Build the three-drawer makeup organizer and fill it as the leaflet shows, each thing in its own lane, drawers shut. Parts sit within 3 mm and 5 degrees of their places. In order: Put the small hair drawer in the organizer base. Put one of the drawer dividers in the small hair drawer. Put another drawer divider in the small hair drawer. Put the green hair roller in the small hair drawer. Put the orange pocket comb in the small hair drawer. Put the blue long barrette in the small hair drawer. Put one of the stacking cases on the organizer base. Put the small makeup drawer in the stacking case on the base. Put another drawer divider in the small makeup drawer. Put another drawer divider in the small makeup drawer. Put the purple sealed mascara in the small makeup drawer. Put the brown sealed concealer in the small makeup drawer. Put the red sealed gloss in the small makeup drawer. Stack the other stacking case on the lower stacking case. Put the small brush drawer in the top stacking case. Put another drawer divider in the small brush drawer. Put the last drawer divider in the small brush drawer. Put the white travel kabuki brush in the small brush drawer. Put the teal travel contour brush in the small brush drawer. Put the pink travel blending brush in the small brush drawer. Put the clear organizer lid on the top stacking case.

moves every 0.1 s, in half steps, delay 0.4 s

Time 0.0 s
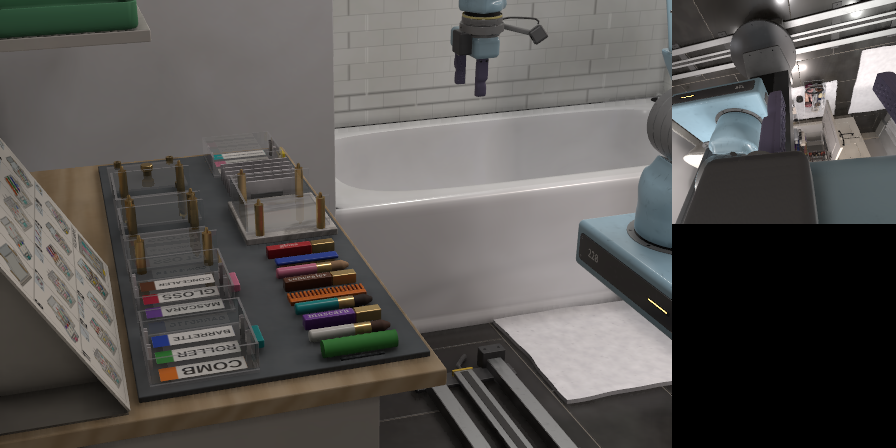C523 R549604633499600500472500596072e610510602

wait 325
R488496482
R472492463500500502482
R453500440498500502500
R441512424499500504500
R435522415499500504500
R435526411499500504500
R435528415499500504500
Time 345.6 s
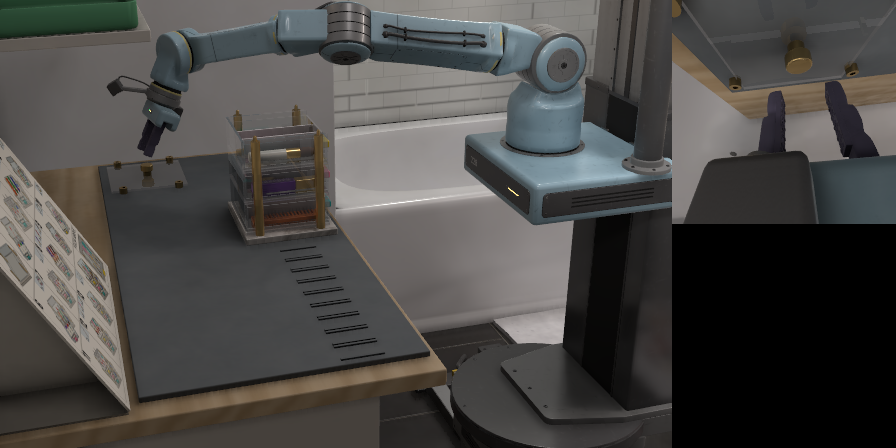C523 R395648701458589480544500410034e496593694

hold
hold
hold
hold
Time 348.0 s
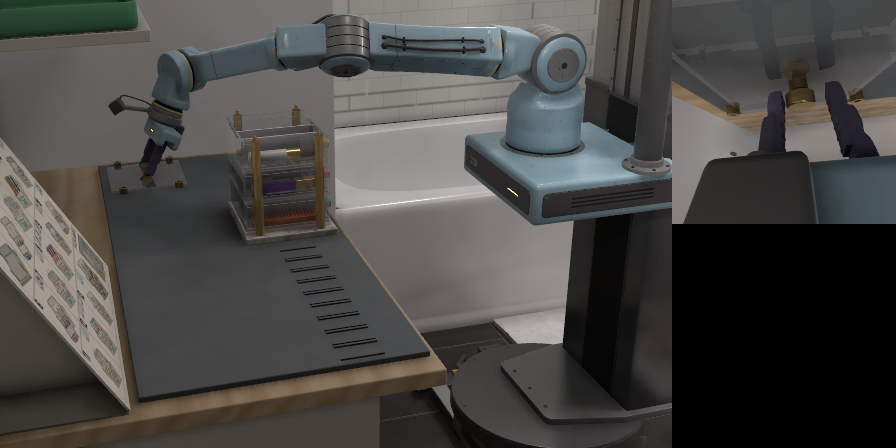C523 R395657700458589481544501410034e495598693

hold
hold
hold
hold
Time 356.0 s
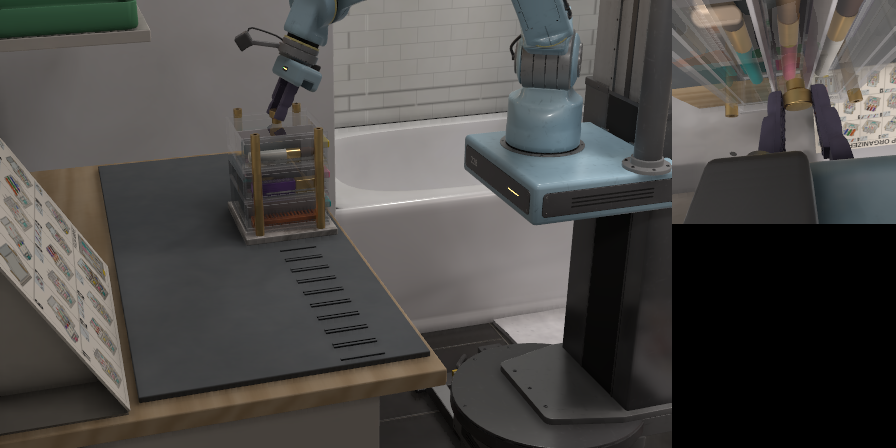C523 R464613642459589480542499409022e562546643

hold
hold
hold
hold
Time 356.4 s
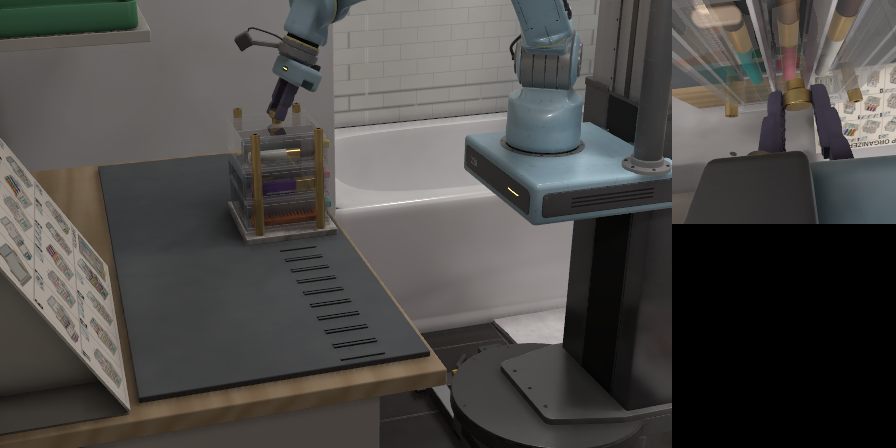C523 R464613642459589480542499409022e562546643

hold
hold
R500500500500500500511
hold
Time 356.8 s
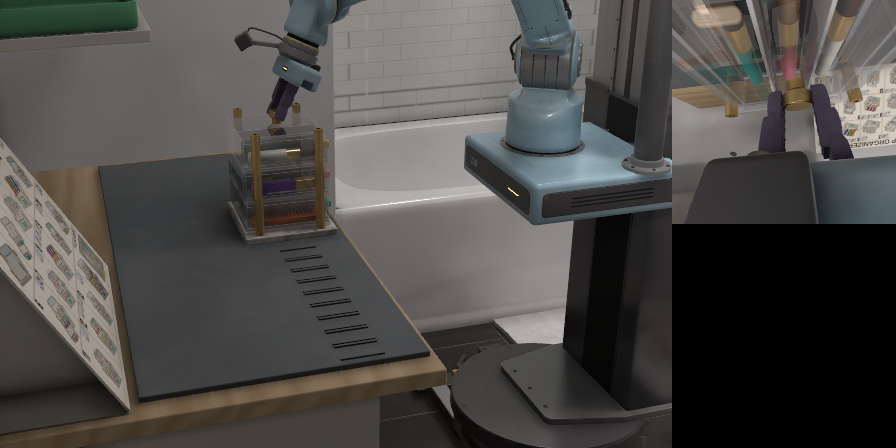C523 R464613642459589480542499409022e562546642

hold
hold
hold
R500486500
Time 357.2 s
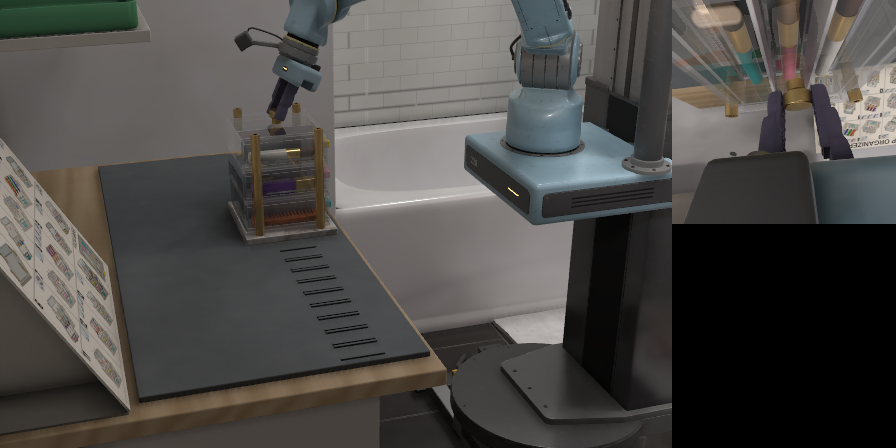C523 R464613642459589480542499409023e562546643

R500466502500500500538
R503448505
R512440508
R533446520
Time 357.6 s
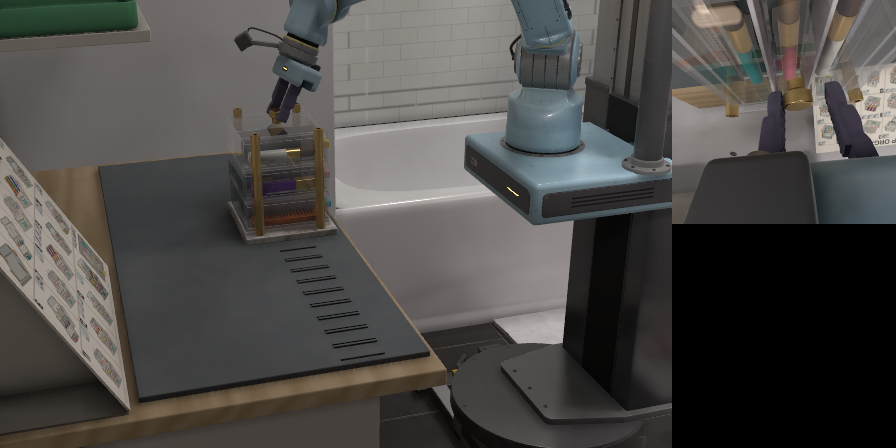C523 R464613642459589480542499409033e562546643

R554462536
R569474547
R576480552
R580480553
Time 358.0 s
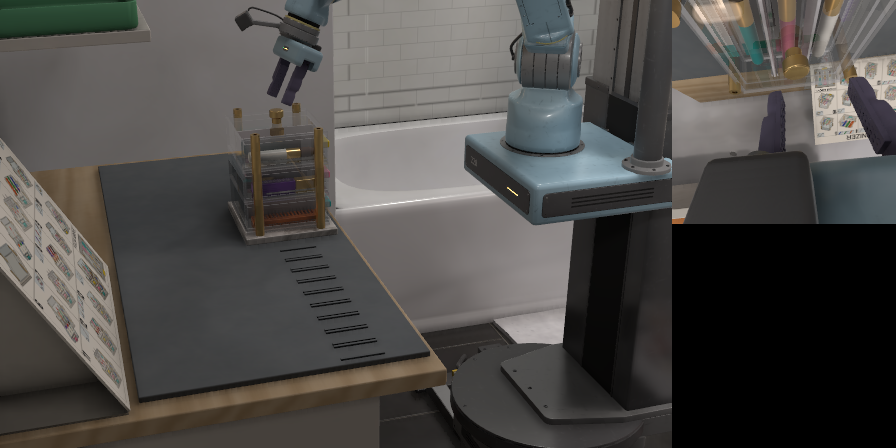C523 R465604644459589480542499409059e565541645

R583480554
R580480553502500500500e574464542
R573482548e569474537
R557486537e555482529
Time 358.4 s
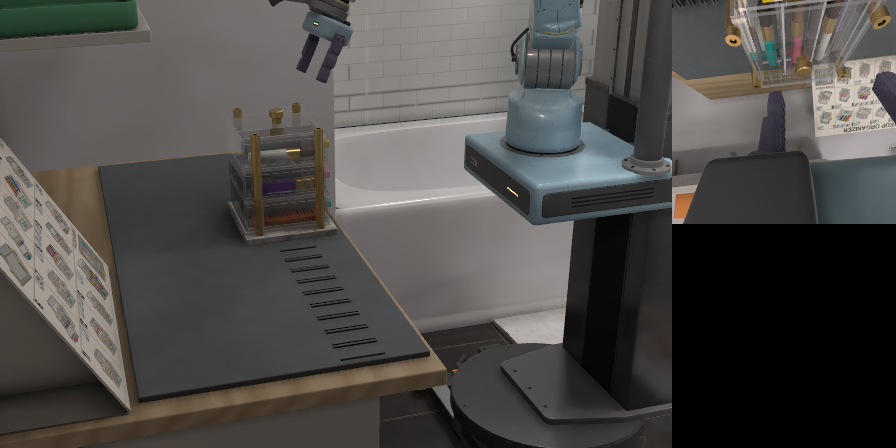C523 R479597653459589480542499409071e577531653

R538490527500500500500e539490519
R519496512e520496506
hold
R500500500
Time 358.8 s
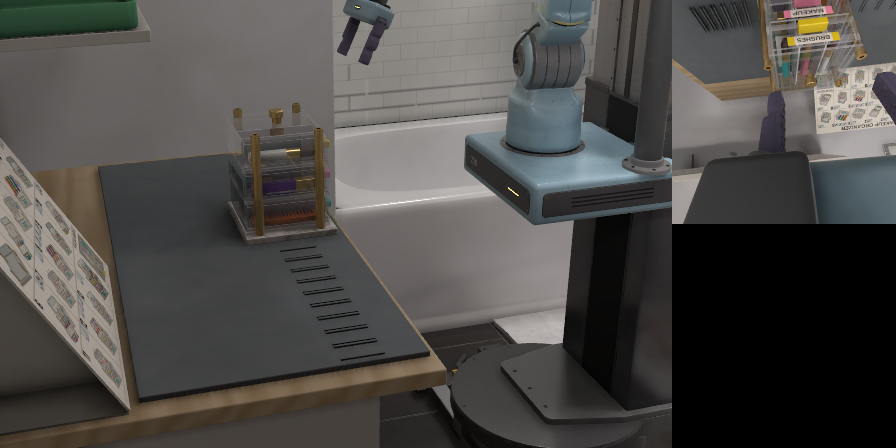C523 R495593664459589480542499409071e593522663

hold
hold
R500500500
hold
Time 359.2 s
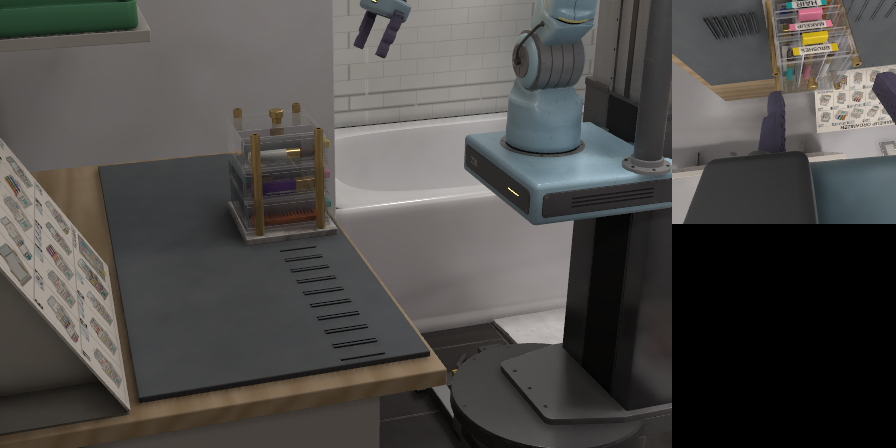C523 R501592668459589479542499409071e598521666

hold
hold
hold
hold
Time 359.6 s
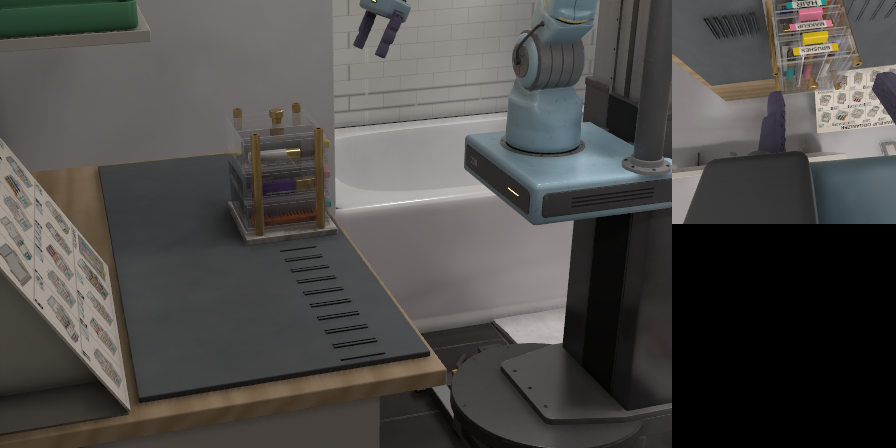C523 R501592668459589480542499409071e598521665

hold
hold
hold
hold
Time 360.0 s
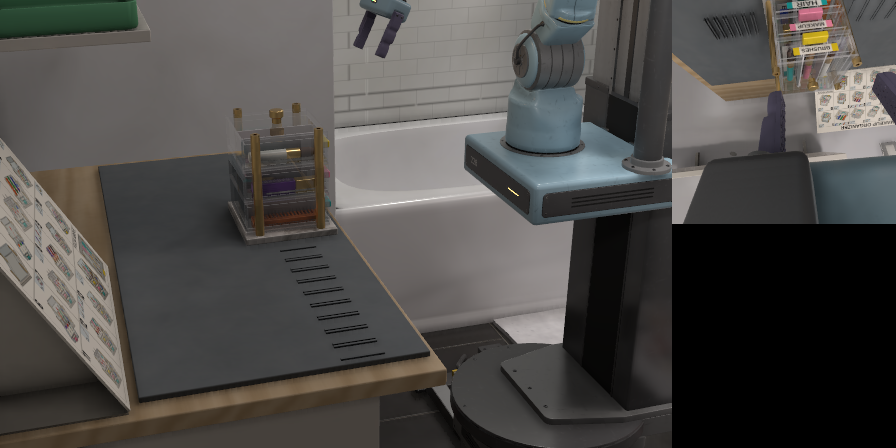C523 R501592668459589480542499409071e598521665

hold
hold
hold
hold
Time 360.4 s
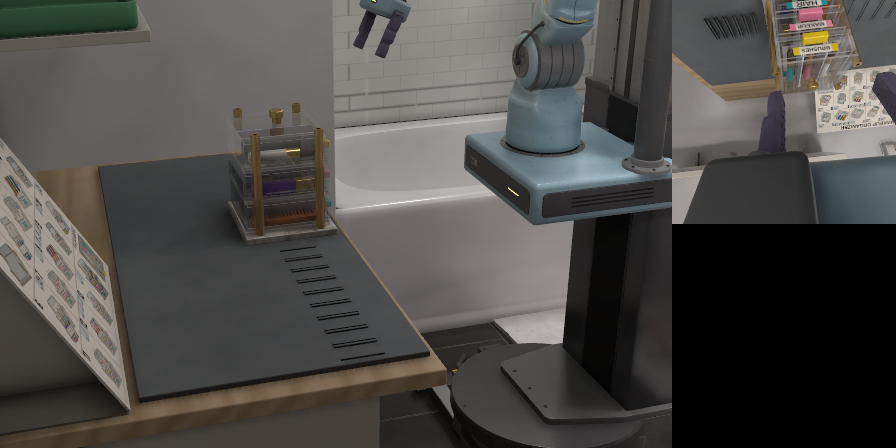C523 R501592668459589480542499409071e598521665

hold
hold
hold
hold
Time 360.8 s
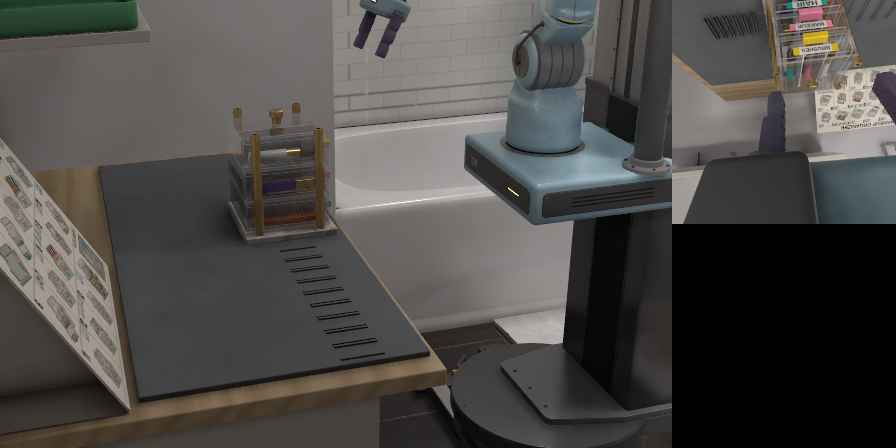C523 R501592668459589480542499409071e598521665

hold
hold
hold
hold
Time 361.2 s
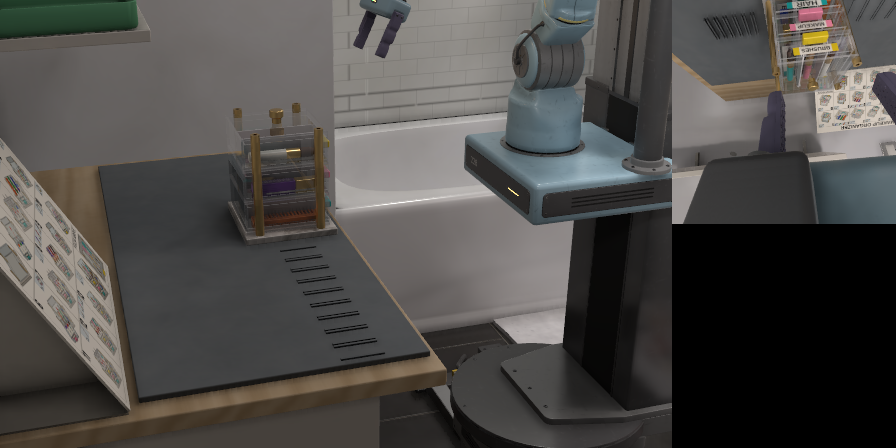C523 R501592668459589480542499409071e598521665

hold
hold
hold
hold
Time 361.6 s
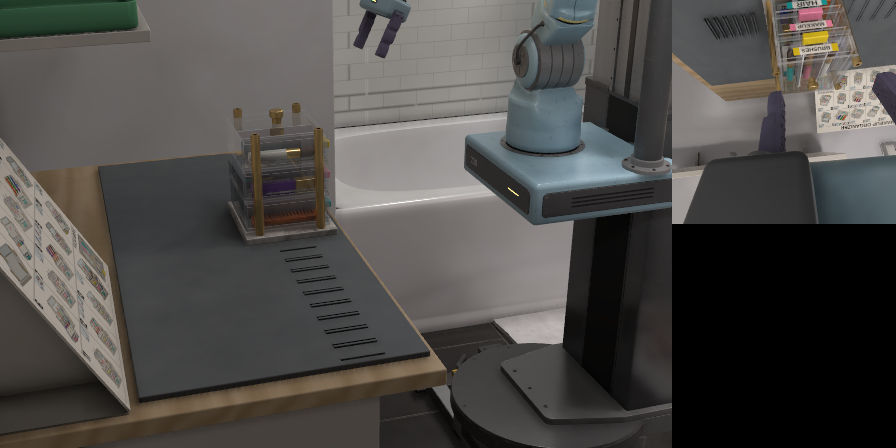C523 R501592668459589480542499409071e598521665

hold
hold
hold
hold
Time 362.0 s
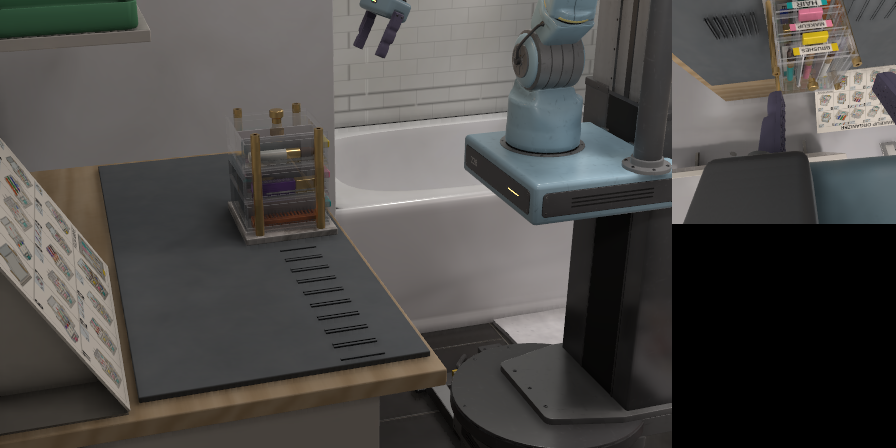C523 R501592668459589480542499409071e598521665

hold
hold
hold
hold
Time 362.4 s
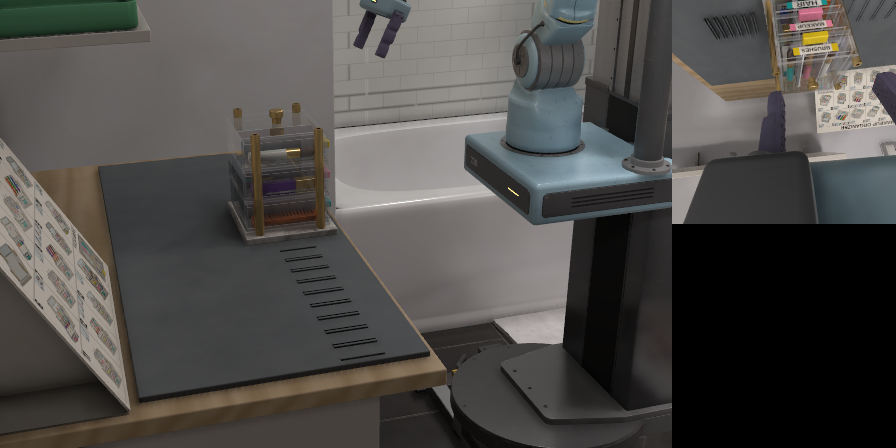C523 R501592668459589480542499409071e598521665

hold
hold
hold
hold
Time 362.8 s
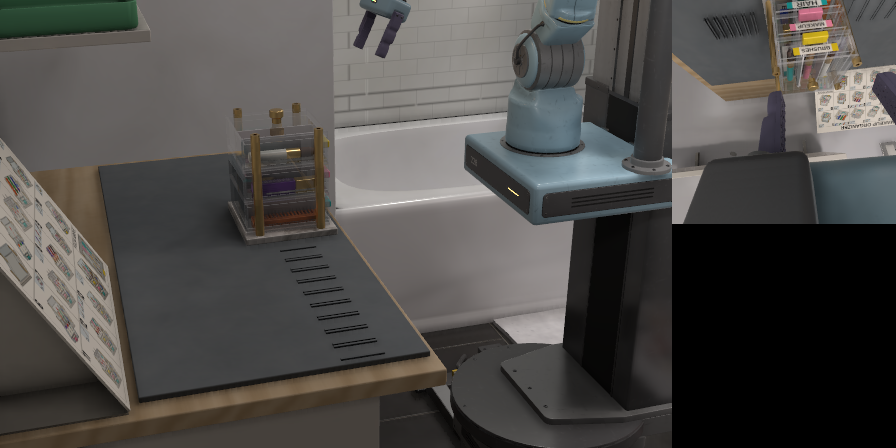C523 R501592668459589480542499409071e598521665

hold
hold
hold
hold
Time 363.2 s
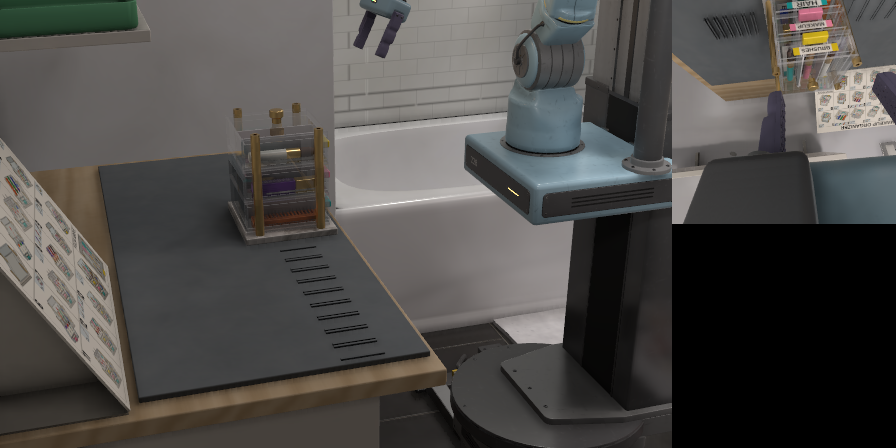C523 R501592668459589480542499409071e598521665

hold
hold
hold
hold
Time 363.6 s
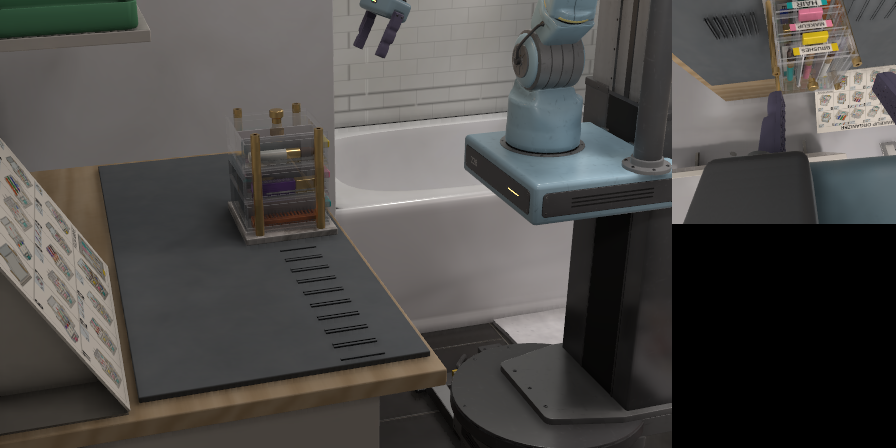C523 R501592668459589480542499409071e598521665

hold
hold
hold
hold
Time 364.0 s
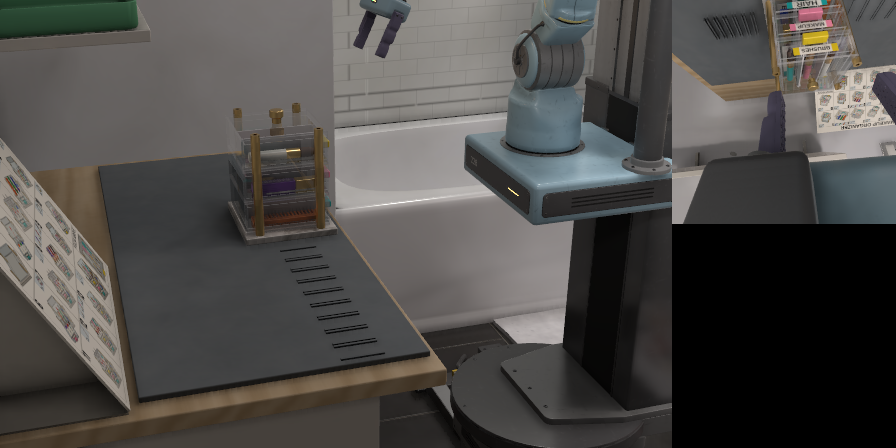C523 R501592668459589480542499409071e598521665

hold
hold
hold
hold
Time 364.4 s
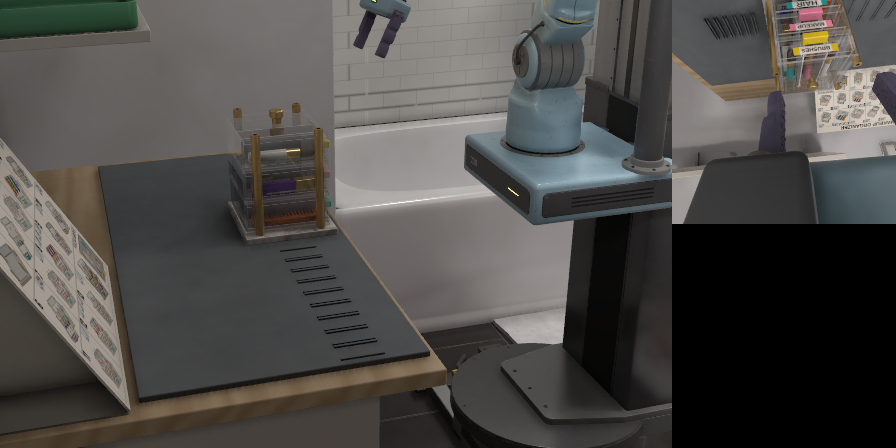C523 R501592668459589480542499409071e598521665

hold
hold
hold
hold
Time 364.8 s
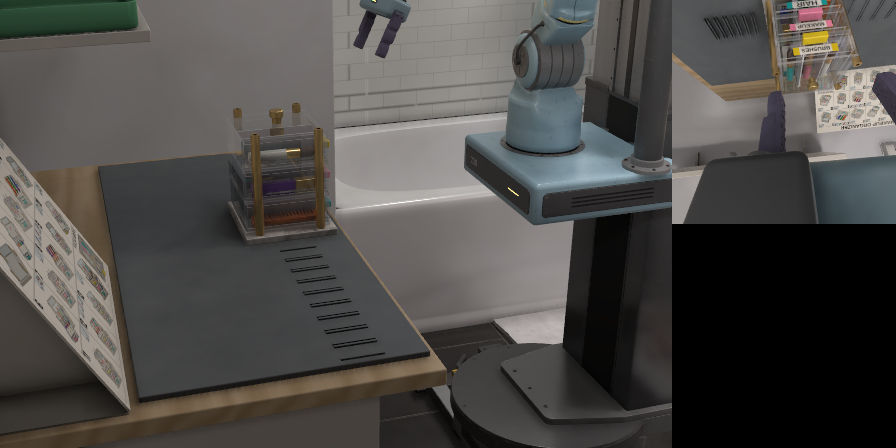C523 R501592668459589480542499409071e598521665

hold
hold
hold
hold
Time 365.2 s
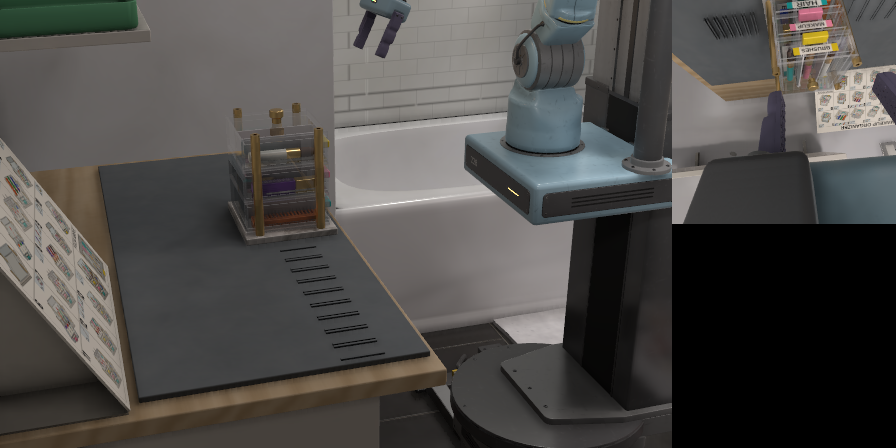C523 R501592668459589480542499409071e598521665

hold
hold
hold
hold
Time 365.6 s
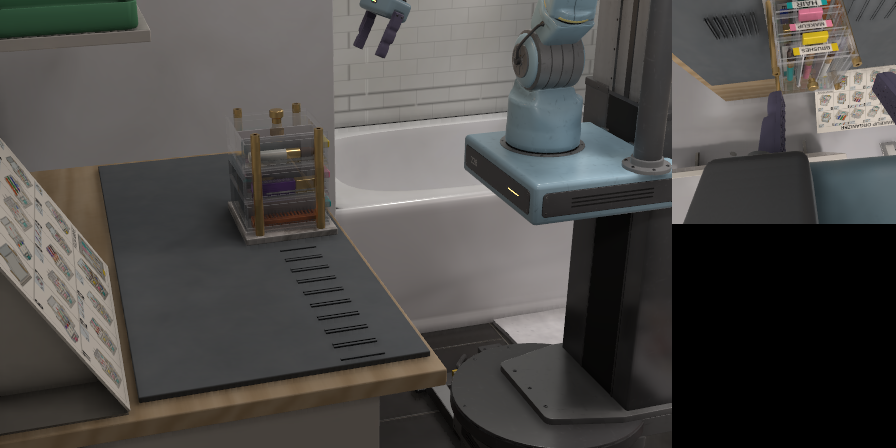C523 R501592668459589480542499409071e598521665

hold
hold
hold
hold
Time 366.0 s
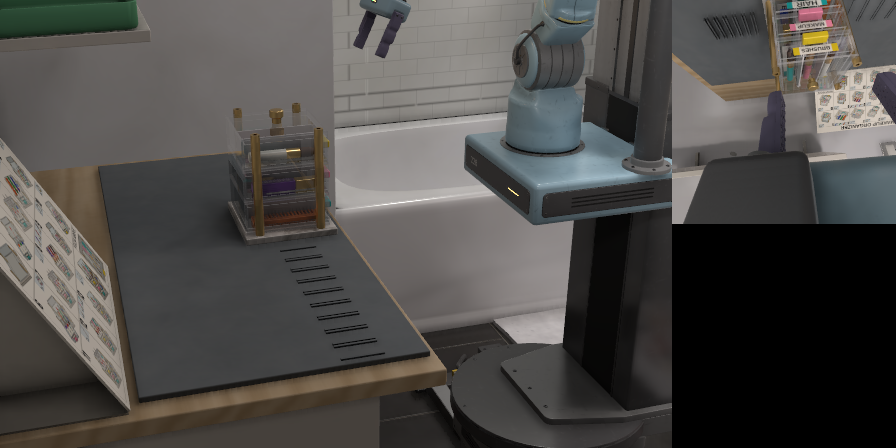C523 R501592668459589480542499409071e598521665

hold
hold
hold
hold
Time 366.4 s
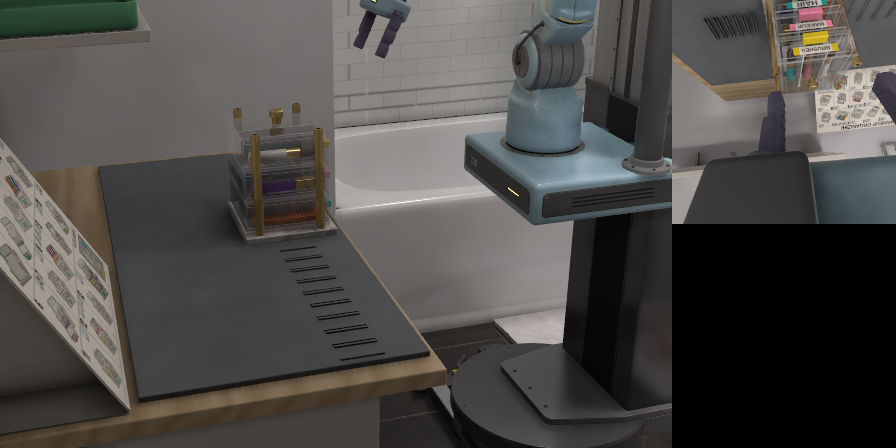C523 R501592668459589480542499409071e598521665

hold
hold
hold
hold
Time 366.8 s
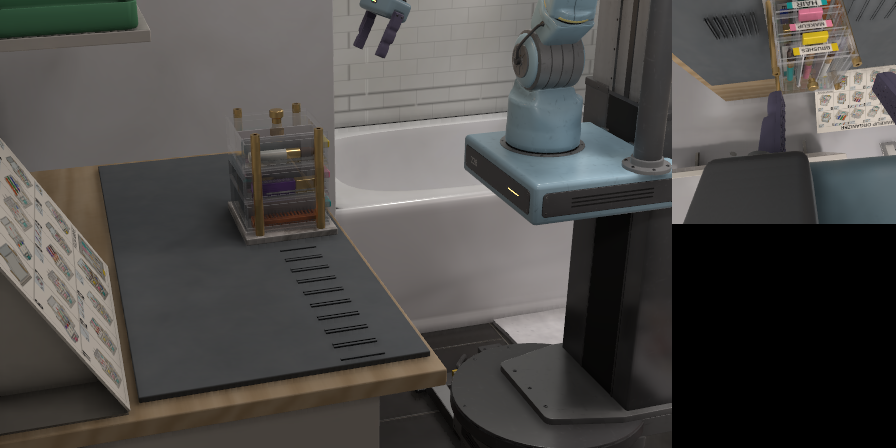C523 R501592668459589480542499409071e598521665

done
